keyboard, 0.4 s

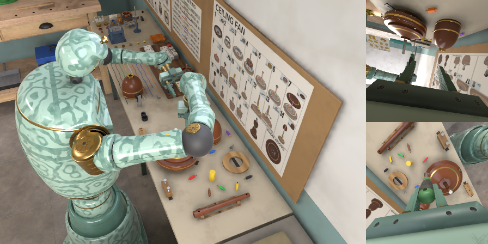R 35 868 862, 2 100 -4, -100 2 1, 31. L -18 920 1149, 43 30 -85, 89 0 45, 55. Base. Camera 1103, 0 70 72, 100 1 0

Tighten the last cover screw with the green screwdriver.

R> a1 r1 w1 k1 q45 j1 x9
